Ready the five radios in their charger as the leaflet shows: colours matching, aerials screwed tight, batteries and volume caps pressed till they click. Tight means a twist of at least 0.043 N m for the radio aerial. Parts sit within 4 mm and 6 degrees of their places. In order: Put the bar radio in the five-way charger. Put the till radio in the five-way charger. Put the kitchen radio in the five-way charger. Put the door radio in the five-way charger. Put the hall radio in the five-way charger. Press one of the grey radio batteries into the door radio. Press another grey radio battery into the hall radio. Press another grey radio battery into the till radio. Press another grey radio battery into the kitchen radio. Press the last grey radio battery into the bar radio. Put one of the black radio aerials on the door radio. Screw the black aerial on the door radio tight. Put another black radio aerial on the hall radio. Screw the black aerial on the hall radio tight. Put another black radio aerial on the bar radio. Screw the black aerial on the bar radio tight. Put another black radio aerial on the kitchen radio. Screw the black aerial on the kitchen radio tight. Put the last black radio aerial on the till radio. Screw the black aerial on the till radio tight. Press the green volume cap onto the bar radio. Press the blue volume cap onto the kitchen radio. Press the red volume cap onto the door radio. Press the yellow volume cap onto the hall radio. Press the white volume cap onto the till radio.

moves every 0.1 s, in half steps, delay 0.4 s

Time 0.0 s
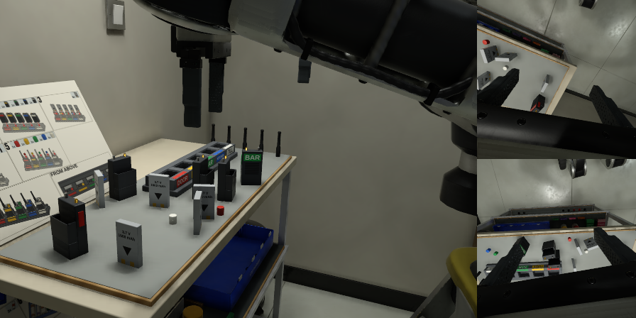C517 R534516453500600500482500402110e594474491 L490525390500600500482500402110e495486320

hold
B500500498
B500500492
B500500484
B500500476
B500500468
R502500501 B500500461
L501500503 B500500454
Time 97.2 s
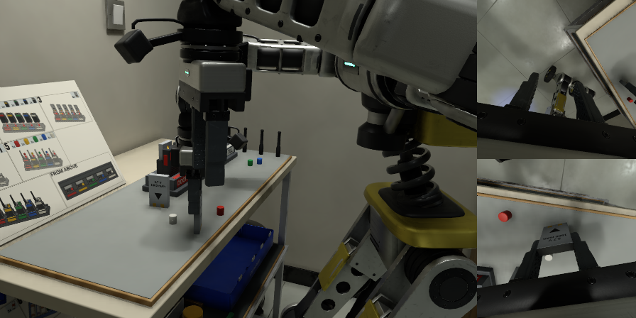C517 R482577437500600500501500400044e496505508 L493537361500600500468500595054e547502318

R493464611501510498500e541476592
R492462608503510499500
R492462608502510501500
R492464610500510500500
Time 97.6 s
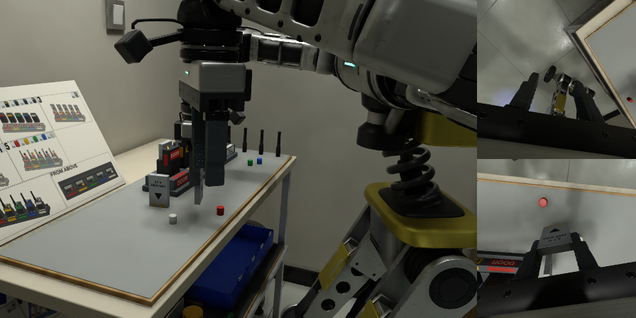C517 R481569457499600499494499400044e502500528 L493537362500600500468500595054e547502318

R492462610501510498500
R494462609501510498500
R492462608502510501500e564492558
R492462610502510501500e563490549
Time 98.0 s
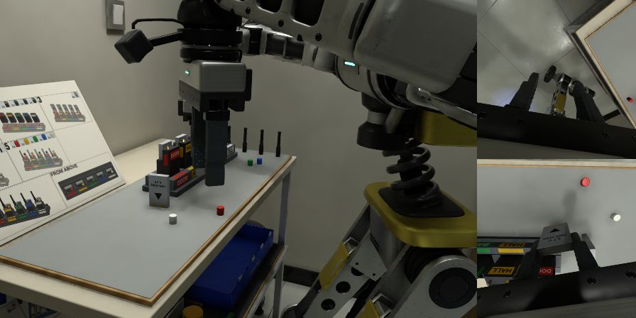C517 R480561478500600500488500401044e510496543 L493537362500600500468500595054e547502318

R492462610501510498500
R493466611501510498500
R493476612502510501500
R493486612502512501500
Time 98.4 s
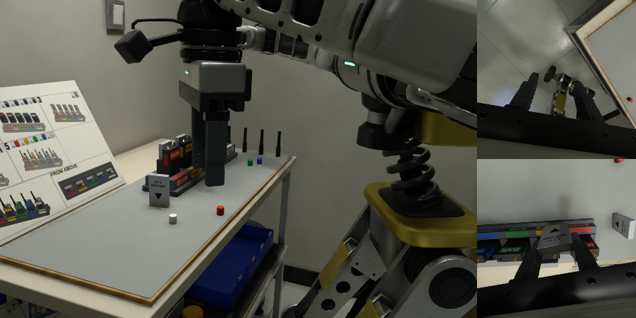C517 R478553502500600499480499402044e524495558 L493537362500600500468500595054e547502318

R492496604500510500500
R493504593500508500500
R496516569503506499500
R497530544503504499500
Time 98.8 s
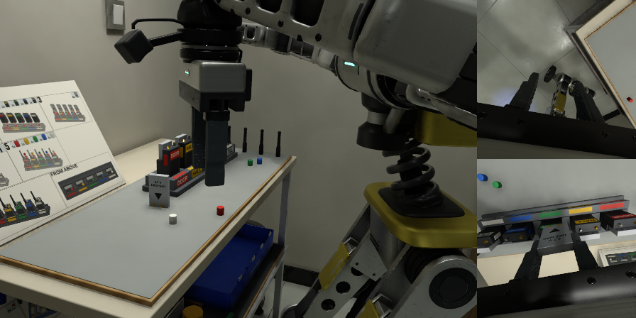C517 R477546529500600500472500404044e539497567 L493537362500600500468500595054e547502318

R497544520502502501500
R499546508
R502530501
hold
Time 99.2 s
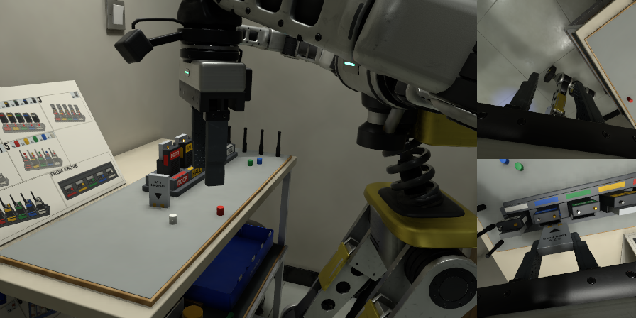C517 R476547545500600499467500406044e543499569 L493537362500600500468500595054e547502318

hold
hold
R501500498
R505504498
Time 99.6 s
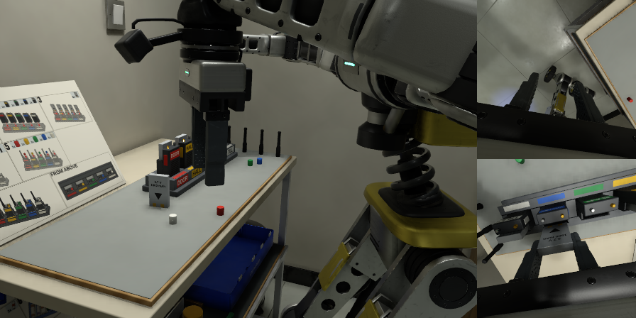C517 R476556548500600500466500406044e544501570 L493537362500600500468500595054e547502318

R508506496
R508508496
R505508498
R502510501
R502512501
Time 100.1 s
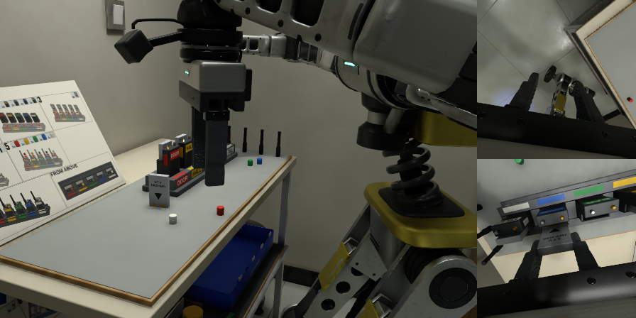C517 R476556548500600500466500406044e544502570 L493537362500600500468500595054e547502318

R500512500
R500512500
R500512500
R500510500e500496500
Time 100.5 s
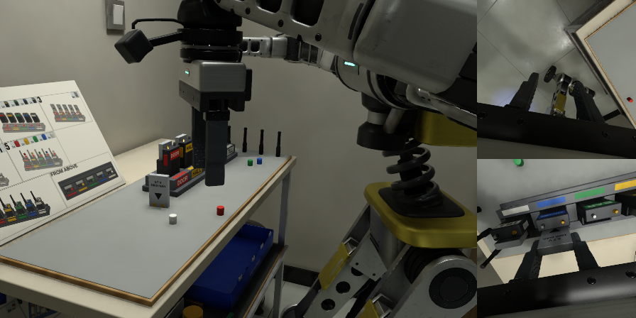C517 R477558547500600500466500406044e545502570 L493537362500600500468500595054e547502318

R500510500e498496499
R498510499e496500499
R500512500e500504500
R500512500
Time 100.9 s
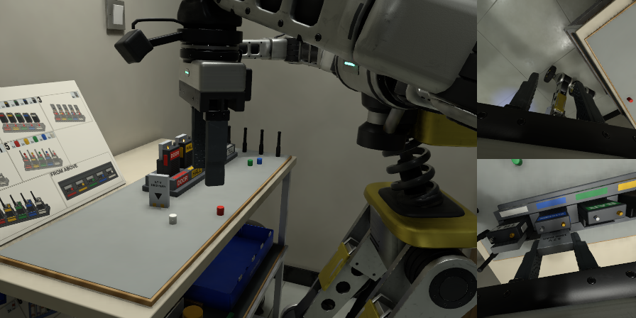C517 R477561547500600500466500406044e545503570 L493537362500600500468500595054e547502318

R500514500
R500516500
R500514500
R500516500
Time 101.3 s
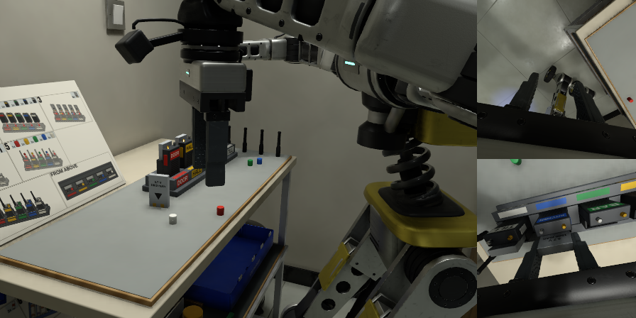C517 R477563547500600500466500406044e545503570 L493537362500600500468500595054e547502318

R500520500
R500524500
R500526500
R500520500
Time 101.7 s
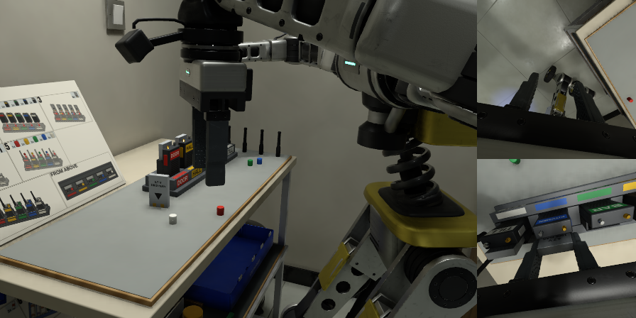C517 R477564547500600500466500406044e545503570 L494537362500600500468500595054e547502318

R500520500
R498520499
R500520500
hold
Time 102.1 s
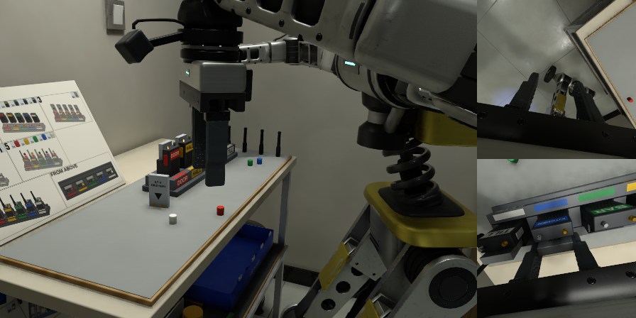C517 R477567547500600500466500406044e545504570 L493537362500600500468500595054e547502318

R500516500
R500512500
R500508500
R500502500
hold
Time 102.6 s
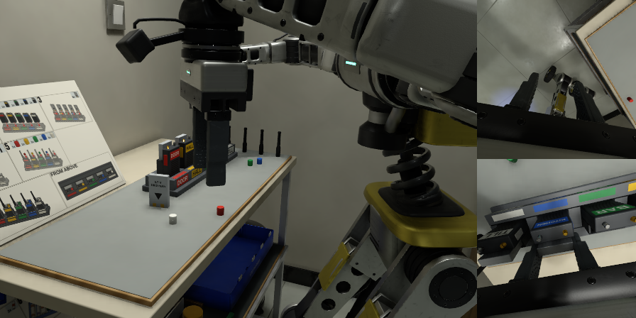C517 R477568547500600500466500406044e545504570 L494537361500600500468499595054e547502318

hold
hold
R498502499500500500510
hold
hold
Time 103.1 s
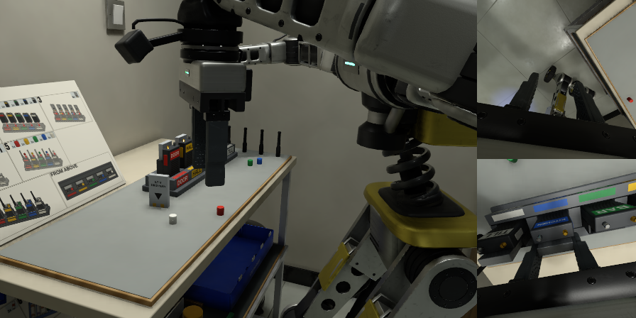C517 R477568547500600500466500406044e545504570 L493537362500600500468500595054e547502318

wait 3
R500472500500500500509
R501444498500502500500
R499438491500506500500
R497452480500510500500
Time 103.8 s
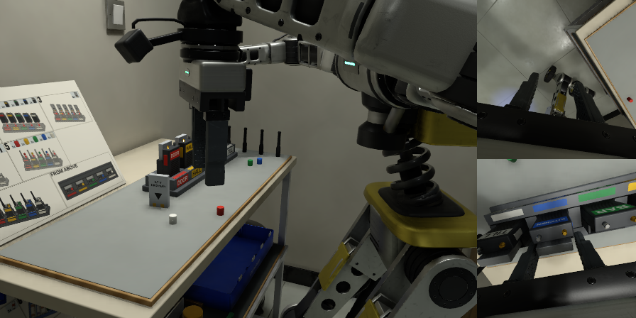C517 R477568547500600500466500406054e545504570 L493537362500600500468500595054e547502318

R491472456500520500500e478482490
R487490431500532500500
R481498408500544500500
R477502394498552499500
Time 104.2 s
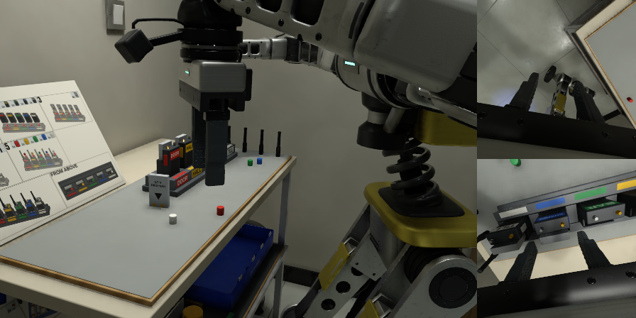C517 R477559547500600500464500407063e545502570 L493537362500600500468500595054e547502318

R478504387498556499500
R478504385500556500500e431482451
R476504385500556500500e430480442
R476502385500556500500
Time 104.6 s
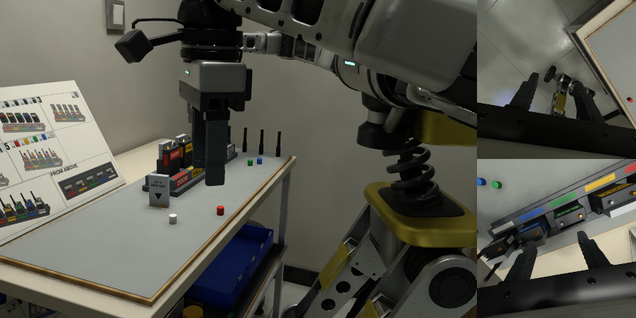C517 R474555533500600500444500417063e538499567 L493537362500600500468500595054e547502318

R478504387500558500500
R478504387499558502500
R478514387497556501500
R479524390497554501500
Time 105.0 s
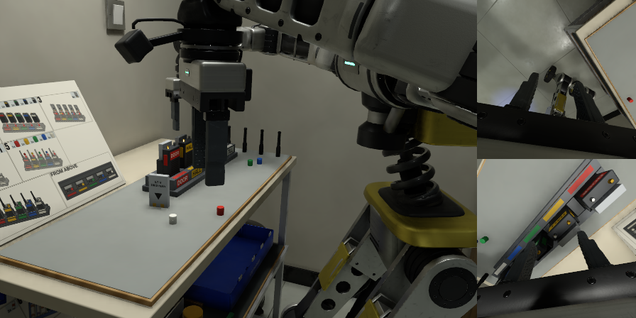C517 R469556508500600500416500446063e522496556 L493537362500600500468500595054e547502318

R480534399500550500500e455506415
R481538412500544500500
R487542438499532502500
R492540463499518502500
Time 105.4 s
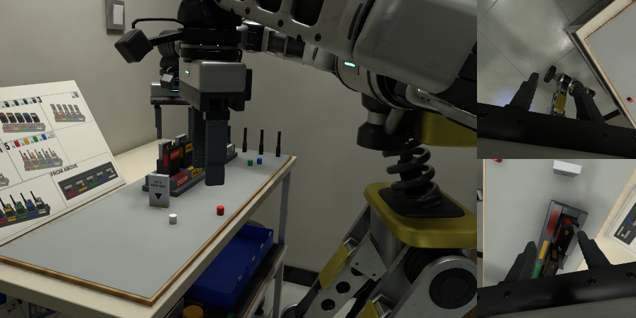C517 R463558481501600500400501491063e505495535 L493537362500600500468500595054e547502318

R495524483499508502500
hold
hold
R501500503
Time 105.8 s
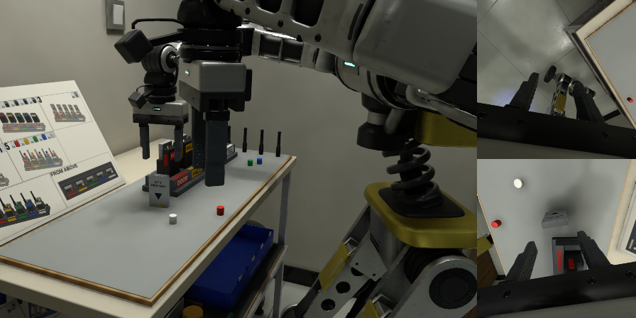C517 R460566465501600500402501517063e500498524 L493537361500600500468500595054e547502318

R499504502
R500524500500498500500
R500546500
R500550500
